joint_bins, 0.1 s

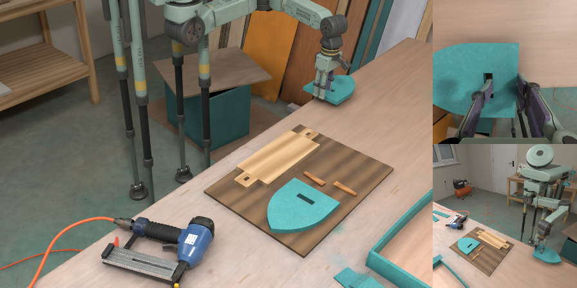R joints -102 97 90 101 83 88 -13, 546 396 38, 0 0 -100, 24 -97 0, 44. Torso joints 607. Base. Camera 1633 -674 884, -70 40 -59, 50 87 0

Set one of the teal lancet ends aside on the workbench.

128 127 130 128 130 126 128 73 128 128 128 128
